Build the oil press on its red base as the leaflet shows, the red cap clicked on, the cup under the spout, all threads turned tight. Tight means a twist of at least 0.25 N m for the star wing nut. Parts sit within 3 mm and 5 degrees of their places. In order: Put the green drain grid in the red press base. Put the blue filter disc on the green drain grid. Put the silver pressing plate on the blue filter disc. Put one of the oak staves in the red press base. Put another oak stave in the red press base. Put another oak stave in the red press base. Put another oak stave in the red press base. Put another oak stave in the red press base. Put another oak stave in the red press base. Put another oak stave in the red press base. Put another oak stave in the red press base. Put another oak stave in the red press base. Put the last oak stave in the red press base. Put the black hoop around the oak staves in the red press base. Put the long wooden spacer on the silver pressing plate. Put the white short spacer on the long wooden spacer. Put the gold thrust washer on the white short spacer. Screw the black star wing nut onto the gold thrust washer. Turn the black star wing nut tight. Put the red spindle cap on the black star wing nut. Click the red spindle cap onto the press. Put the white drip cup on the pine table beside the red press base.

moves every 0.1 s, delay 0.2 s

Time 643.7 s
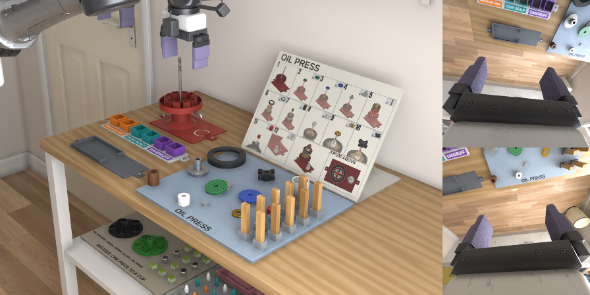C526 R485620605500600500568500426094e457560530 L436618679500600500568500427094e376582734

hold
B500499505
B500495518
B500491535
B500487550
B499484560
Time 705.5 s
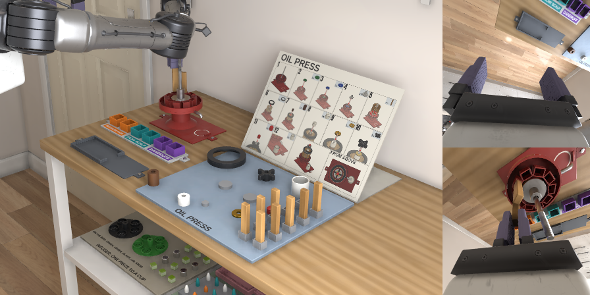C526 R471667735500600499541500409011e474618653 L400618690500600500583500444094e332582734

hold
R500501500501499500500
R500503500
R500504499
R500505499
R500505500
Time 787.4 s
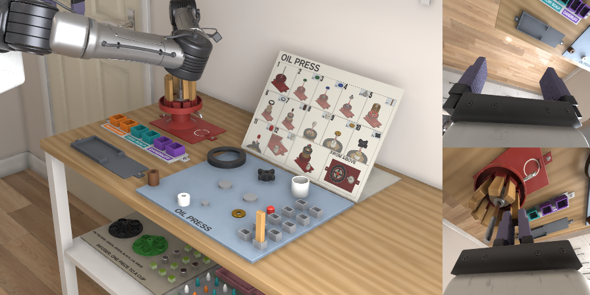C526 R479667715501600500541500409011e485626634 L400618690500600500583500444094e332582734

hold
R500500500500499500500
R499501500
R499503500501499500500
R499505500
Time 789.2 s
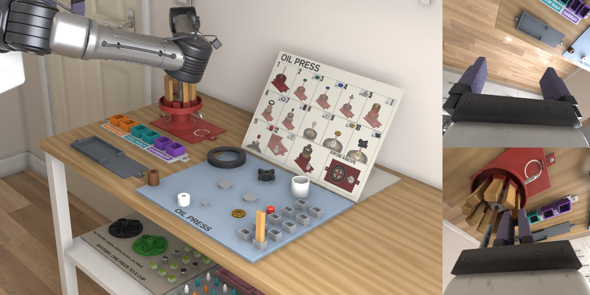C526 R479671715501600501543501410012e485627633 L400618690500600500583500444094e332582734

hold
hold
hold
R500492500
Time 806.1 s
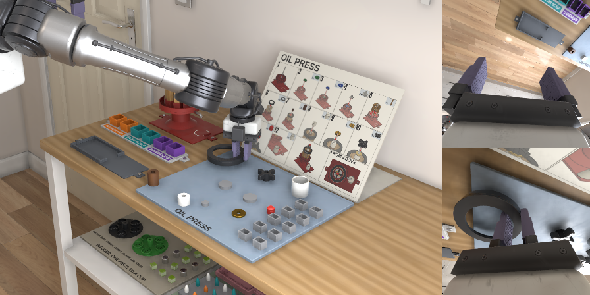C526 R520703656501600500595499469019e496625585 L400618690500600500583500444094e332582734

R484462529500502501500
R482463533500502501500
R482463533500502500500
R482463533500502500500
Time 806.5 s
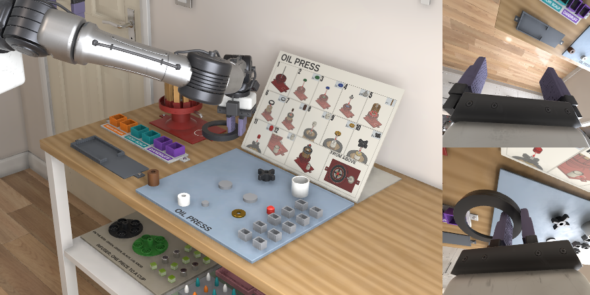C526 R515686666500600500594500467019e497622590 L400618690500600500583500444094e332582734

R482464533e501492528
R482464533500502500500
R482463533500502500500
R480465534500502501500
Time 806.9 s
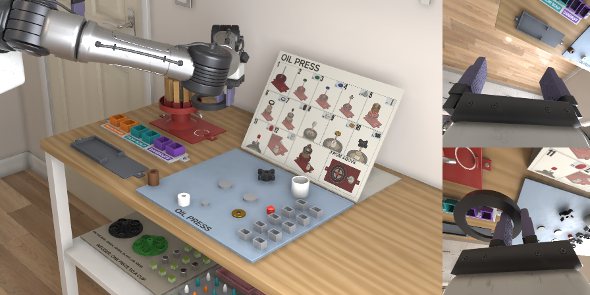C526 R507670681501600500593499464019e497619601 L400618690500600500583500444094e332582734

R480467536500502501500
R479471538500502500500
R478475540500502500500
R476483543500502500500
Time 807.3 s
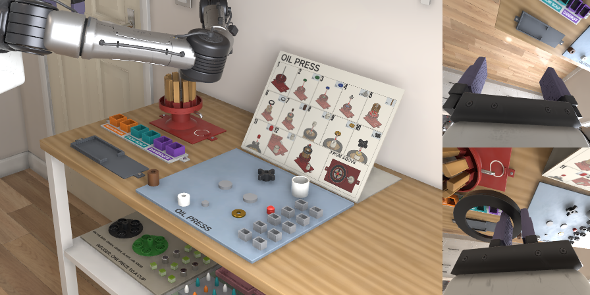C526 R498655696500600499592500461019e495617617 L400618690500600500583500444094e332582734

R476492544501502500500
R479510538501502500500
R484527529500502500500
R491537515500502500500
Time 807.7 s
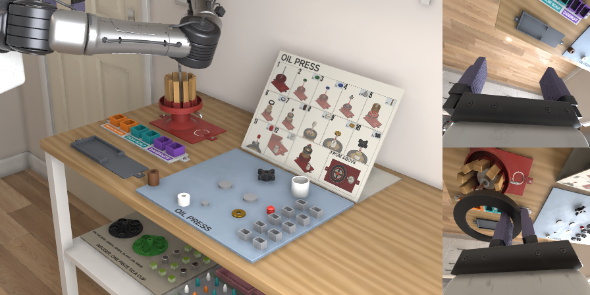C526 R488649714500600500591500458019e488616635 L400618691500600500583501444094e332582734

R497539505
R500531499e498511498
R500520499
R501509500
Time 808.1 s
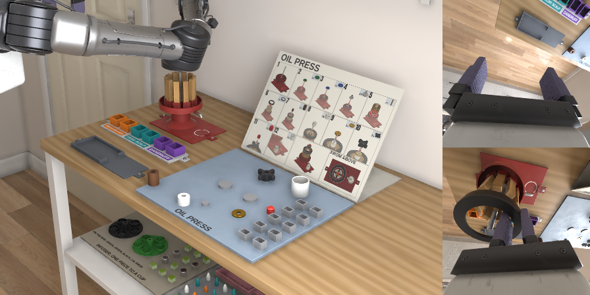C526 R485665720500600499590500456019e484623639 L400618690500600500583500444094e332582734

hold
hold
hold
R500500500
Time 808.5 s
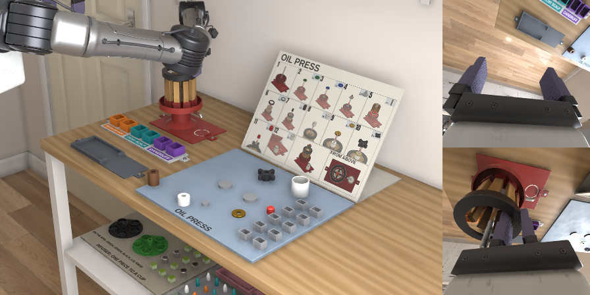C526 R485668720500600500590500456019e484623638 L400618690500600500583500444094e332582734

R500501501
R500503501
R500504500500500499500
R500505500
R500505500
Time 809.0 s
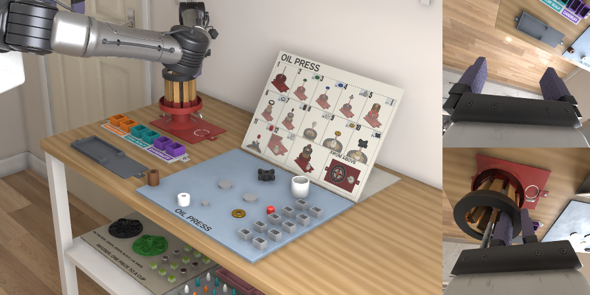C526 R485669720501600500590499456019e483624639 L400618691500600500583500444094e332582734

R500504500
hold
hold
hold
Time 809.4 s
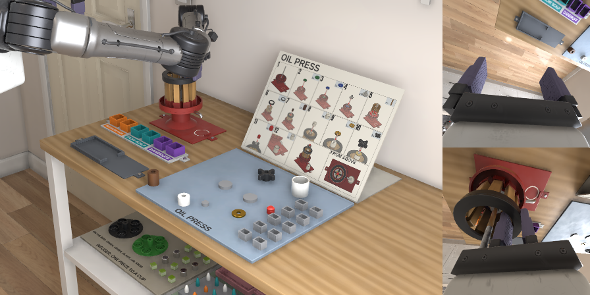C526 R485671720501600500590499456019e483625638 L400618690500600500583500444094e332582734

R500499501500500500511
hold
R500500500
hold
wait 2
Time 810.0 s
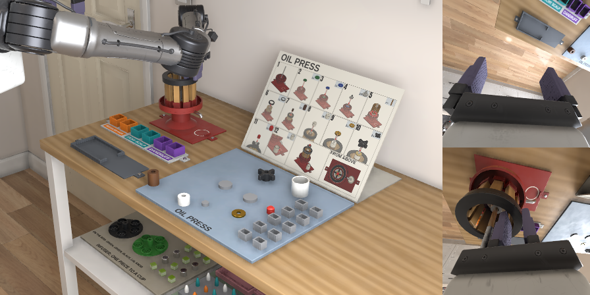C526 R485671720501600500590499456030e483625639 L400618691500600500583500444094e332582734

hold
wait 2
R500491500
R500481500
R500467498
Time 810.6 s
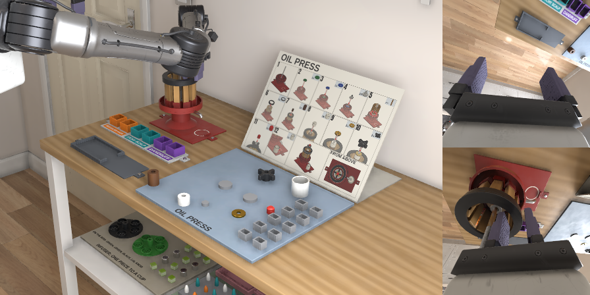C526 R485671720501600500590499456030e483624639 L400618690500600500583500444094e332582734

R498459493500500501514
R495461479
R492471463500501500500e519491468
R489487452e520497457
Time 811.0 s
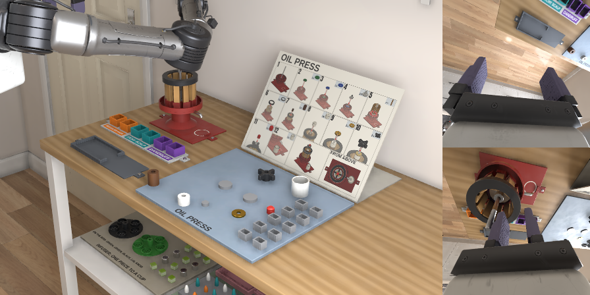C526 R484656718500600500590500456030e487619635 L400618691500600500583500444094e332582734

R488500447e518501453
R487510446
R487515446
R487520448
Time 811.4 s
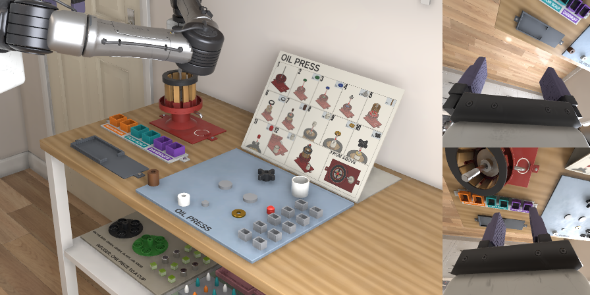C526 R480651697501600501589499455044e495618615 L400618691500600500583500444094e332582734

R487524449
R488527450499501501500
R489529451
R489529452
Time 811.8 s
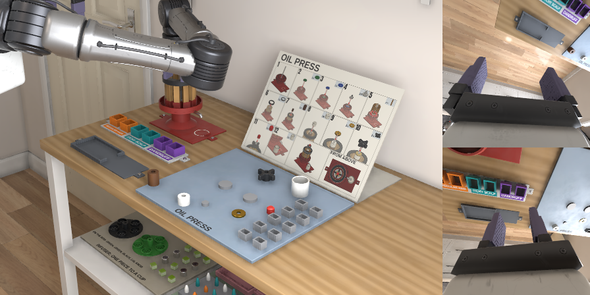C526 R474660675501600500589499455044e498620594 L400618691500600500583500444094e332582734

R488529452
R488529453
R489529453
R489528453500501500500
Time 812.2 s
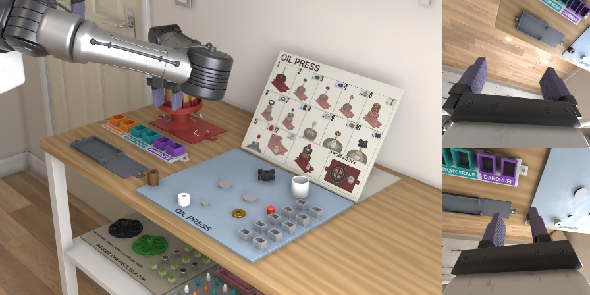C526 R469673654501600500589500454044e497617576 L400618690500600500583500444094e332582734

R489527454
R490527457
R491525463
R494521477
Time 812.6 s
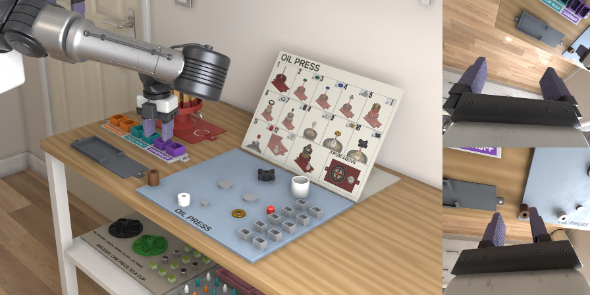C526 R464685634501600500589500454044e494611562 L400618690500600500583500444094e332582734

R497517489
R499510496
R500503499
hold
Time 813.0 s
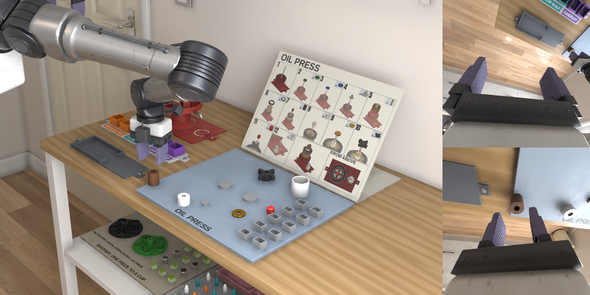C526 R462694625500600500589500454044e494610559 L400618691500600500583500444094e332582734

hold
R500505500
R500510500
R500515500
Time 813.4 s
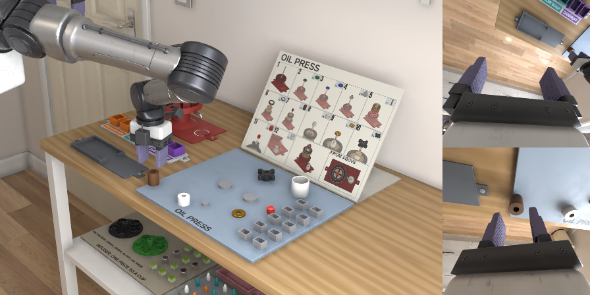C526 R462694625500600500589500454044e494611560 L400618690500600500583500444094e332582734

R501518500
R500516500
R501511501
hold
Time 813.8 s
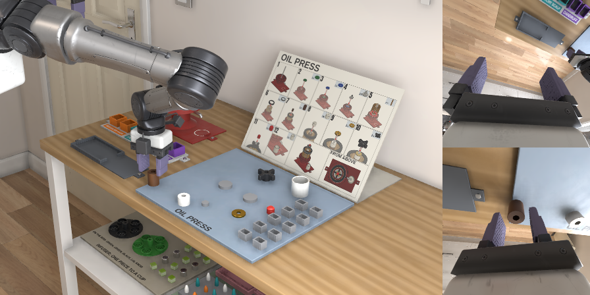C526 R462701625500600500589500454044e493615561 L400618690500600500583500444094e332582734

R500501500
R500500499500500500460
R500500500500500500460
R500500500500500500460
hold
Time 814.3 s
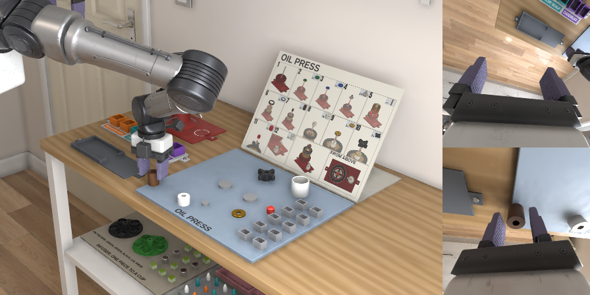C526 R463703625500600500589500454044e493615561 L400618690500600500583500444094e332582734

R500500500500500500460
hold
hold
hold
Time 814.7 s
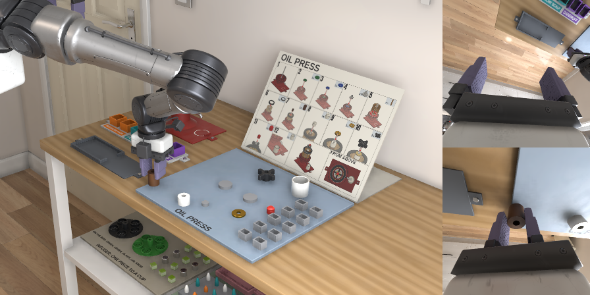C526 R463703625500600500589500454029e493615561 L400618690500600500583500444094e332582734

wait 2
R500492500
R500482501
R501471509
R503464519
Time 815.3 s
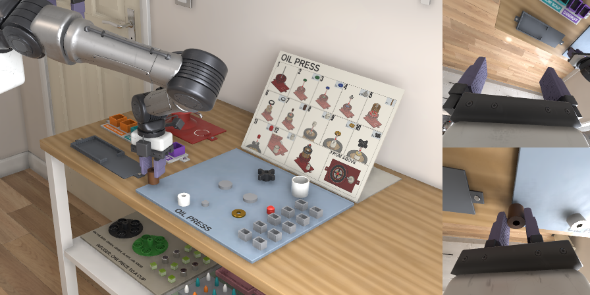C526 R462699625500600500589500454029e494613561 L400618690500600500583500444094e332582734

R504464531
R505467541e506509524
R505468545e507511531
R506468546500499500500
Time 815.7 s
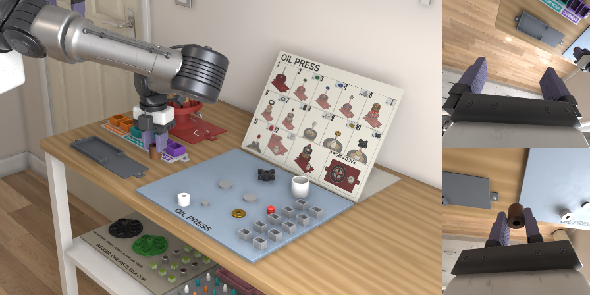C526 R464684637500600500589500454029e495614566 L400618690500600500583500444094e332582734

R506469545
R505469545
R506469546
R506469546
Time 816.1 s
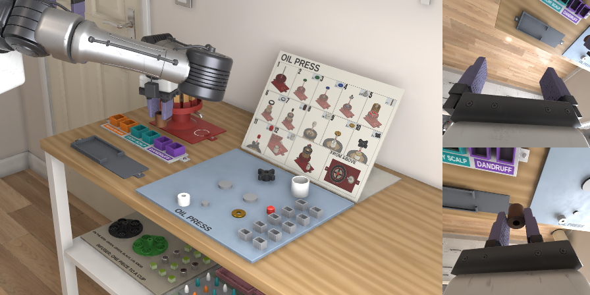C526 R466670657500600500589500454029e497619582 L400618690500600500583500444094e332582734

R506469545
R505470545
R506471546500499500500
R506474548e494493547
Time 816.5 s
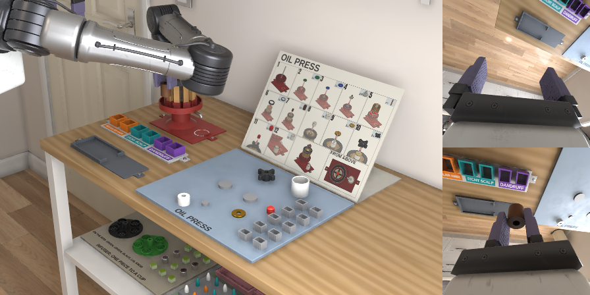C526 R469656677500600500589500454029e497620601 L400618690500600500583500444094e332582734

R506478550
R506483552
R507488554
R507493553
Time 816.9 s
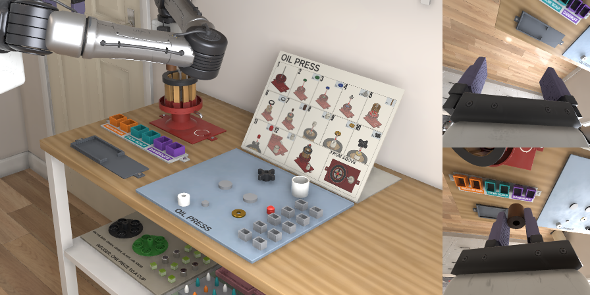C526 R472646699500600499589500455029e493618622 L400618690500600500583500444094e332582734

R506498550501499499500
R506503544
R504507531
R503510517
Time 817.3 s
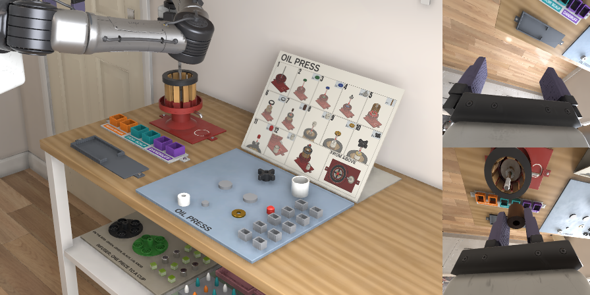C526 R474645720500600499590500456029e484615641 L400618691500600500583501444094e332582734

R502508507
hold
hold
hold
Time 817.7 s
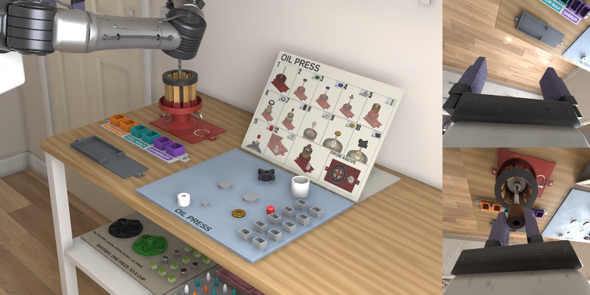C526 R475647725500600500590500456029e482615645 L400618690500600500583500444094e332582734

R500501499
R501504500
R501505500
R500505500
R500504500
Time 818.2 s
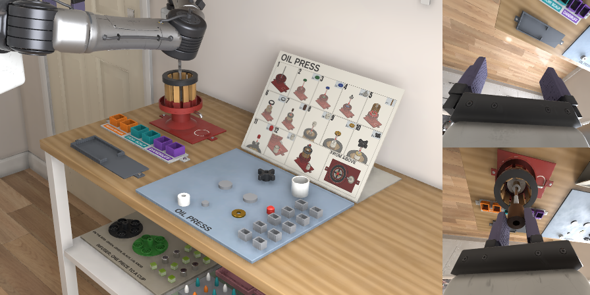C526 R475649725500600500590500456029e482616645 L400618690500600500583500444094e332582734

R500505500
R500504500
hold
hold
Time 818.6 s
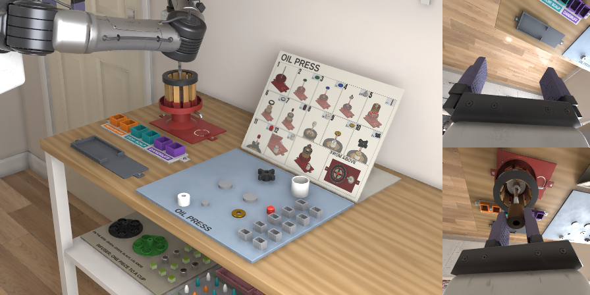C526 R475650725500600500590500456029e482617645 L400618690500600500583500444094e332582734

R500501500
R500507500
R500514500
R500523500e499507498
R500529500
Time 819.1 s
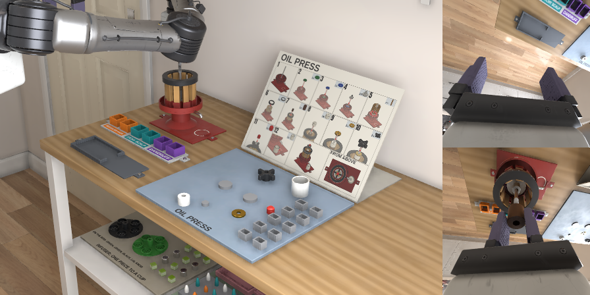C526 R475653725500600500590500456029e481618644 L400618691500600500583500444094e332582734

R500532500
R500531500
R500523500
R500515500500500500510
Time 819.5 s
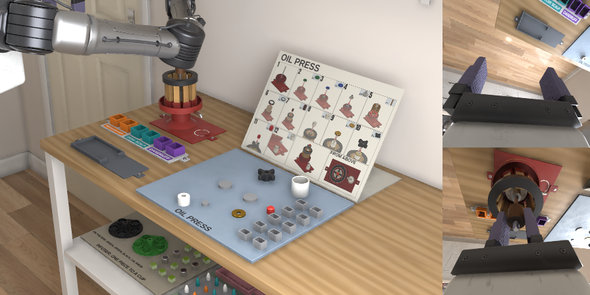C526 R475665725500600500590500456029e480624644 L400618690500600500583500444094e332582734

R500508500
hold
hold
hold
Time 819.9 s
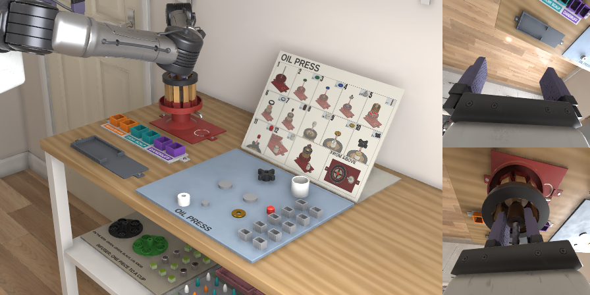C526 R475671725500600500590500456029e479626644 L400618690500600500583500444094e332582734

hold
hold
hold
R500492500
R500482500
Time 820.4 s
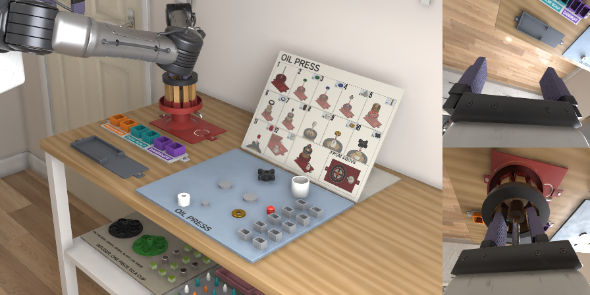C526 R475671725500600500590500456039e479626644 L400618690500600500583500444094e332582734

R500469500500501500500
R500460498500503500506
R501456489500505500500
R502460476500508501500e517484481
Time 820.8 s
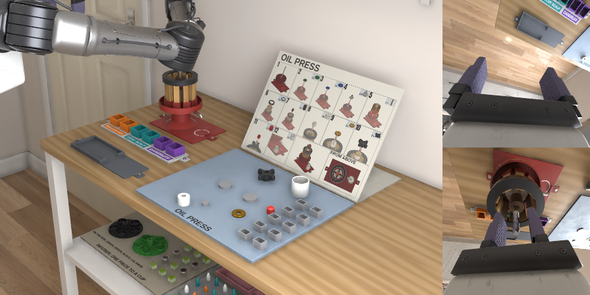C526 R475659725500600500589500454039e481621644 L400618691500600500583500444094e332582734

R503476461500509500500
R504493450500508500500
R503505445499508501500
R503510445499508501500
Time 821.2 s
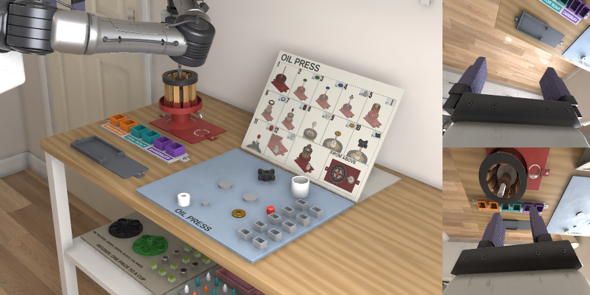C526 R476647710501600501583500444045e490618630 L400618691500600500583500444094e332582734

R503514446500508500500
R503517447500508500500
R503520448499507501500
R503522450499507501500e507494447
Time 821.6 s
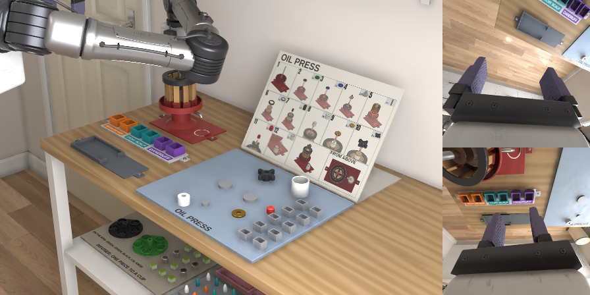C526 R478653686501600501576500435045e496620608 L400618690500600500583500444094e332582734

R503524450500507500500e504491448
R503524451500507500500
R503525451499508501500
R503524452500508500500
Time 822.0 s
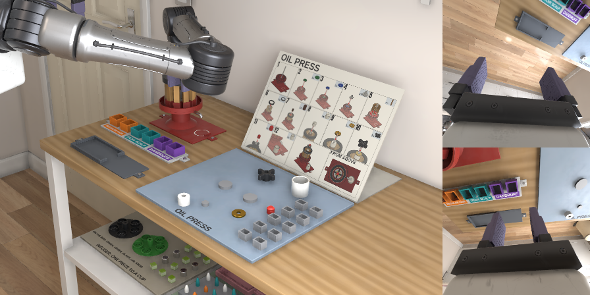C526 R479663665500600500568500427045e498617585 L400618690500600500583500444094e332582734

R503524451500507500500
R503524451500507500500
R503524452500508500500
R503524452500507500500
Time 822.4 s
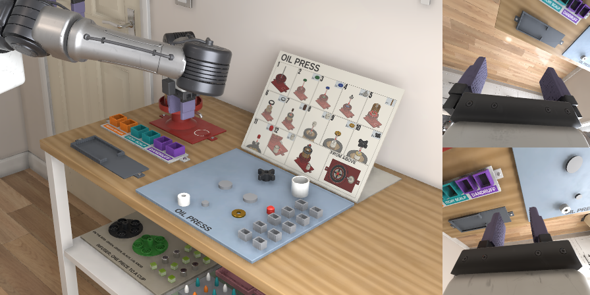C526 R480673643500600500559500420045e496609565 L400618690500600500583500444094e332582734

R503524452500507500500
R503524451500508501500
R503524451500508501500
R503524452499507500500
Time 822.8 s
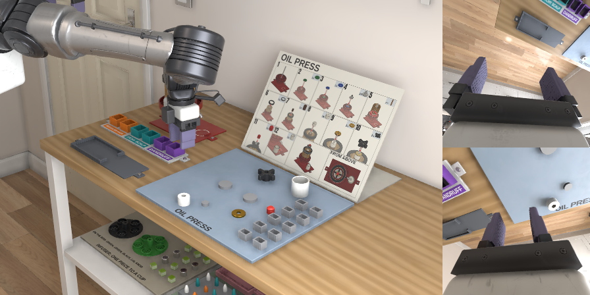C526 R482684622500600501550501413045e491597552 L400618690500600500583500444094e332582734

R503523457499506500500
R502522464500506500500
R502519476500505500500
R501516488500503500500
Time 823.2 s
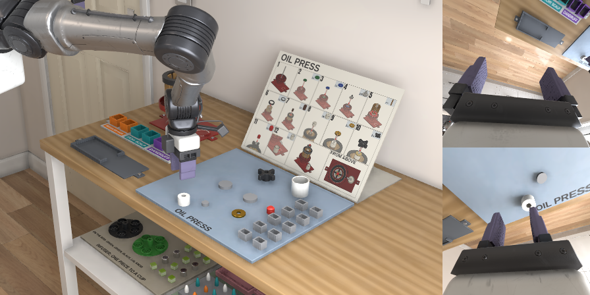C526 R483694603500600500541500409045e489589547 L400618690500600500583500444094e332582734

R500509496
hold
hold
hold
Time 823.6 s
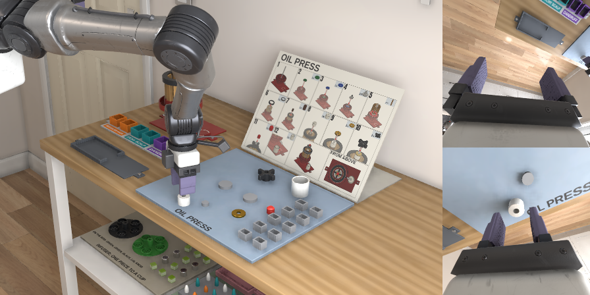C526 R483698600500600500538500408045e489590547 L400618690500600500583500444094e332582734

R500505501
R500510501500500499500
R500515500
R500517500
R500515500
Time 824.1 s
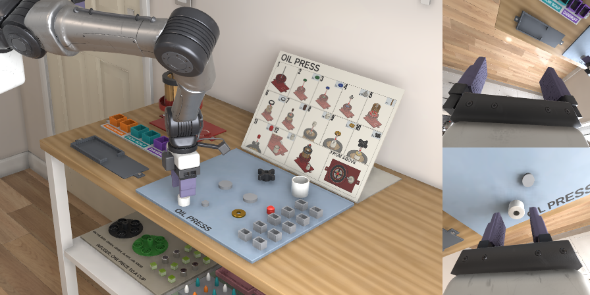C526 R483701600501600500538500408045e490593548 L400618691500600500583500444094e332582734

R500511500500500499500
hold
hold
R500500500
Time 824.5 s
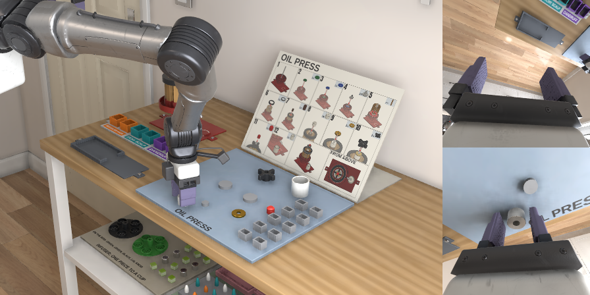C526 R483707600501600500538500408045e491597550 L400618690500600500583500444094e332582734

R500500500500500500460
R500500500500500500460
R500500500500500500460
R500500500500500500460
hold
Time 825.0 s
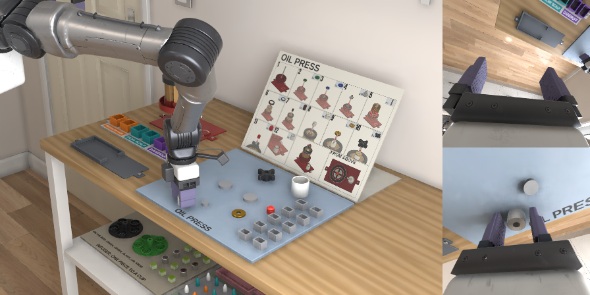C526 R483707600501600500538500408036e491597550 L400618690500600500583500444094e332582734

hold
hold
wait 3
R500492500
R500482501500499500500
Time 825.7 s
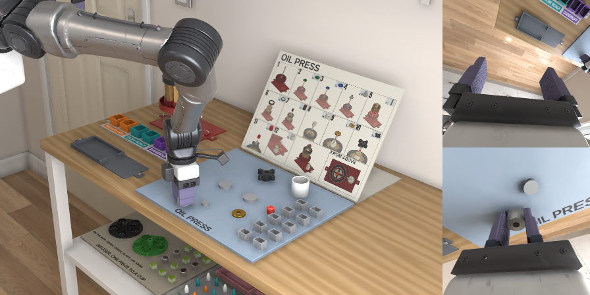C526 R483707600501600500538500408028e491597550 L400618690500600500583500444094e332582734

R500472509500497500500
R499467520500494500500
R498468534500492501500
R497473543500492501500
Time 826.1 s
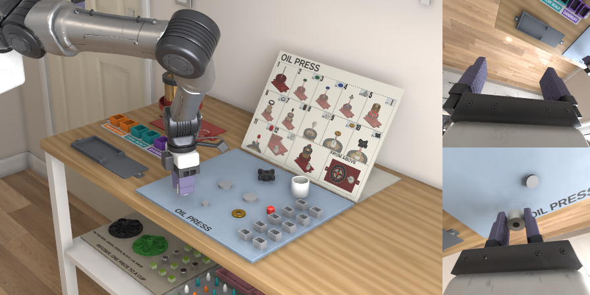C526 R483696604502600500543500410028e489591548 L400618690500600500583500444094e332582734

R497476548500493500500
R497476549500493500500
R497475549500492500500
R497475548500492500500
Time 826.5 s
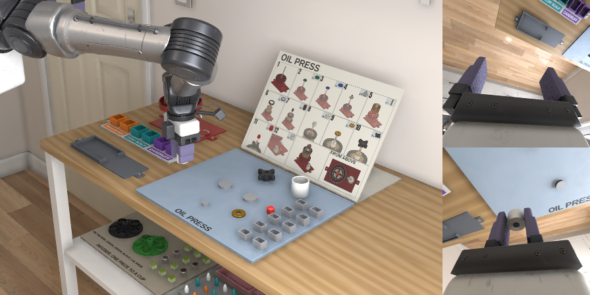C526 R481685624501600500553500415028e492599553 L400618690500600500583500444094e332582734

R497476548500492500500e509526532
R497476549500492500500e509524537
R497476549500492500500
R497476548500493500500
